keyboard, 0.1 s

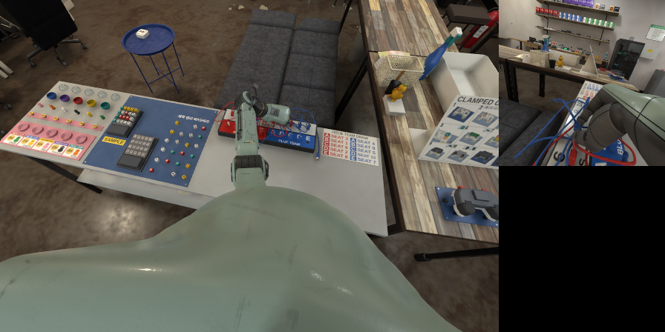R 166 768 669, 28 89 36, 94 -19 -28, 2, tips 20 40 148, 22 68 151, 8 54 75, -13 52 68. Base. Camera 847, 0 88 47, 100 0 0

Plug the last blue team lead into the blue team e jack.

> f2 x2 index 0 -1 0
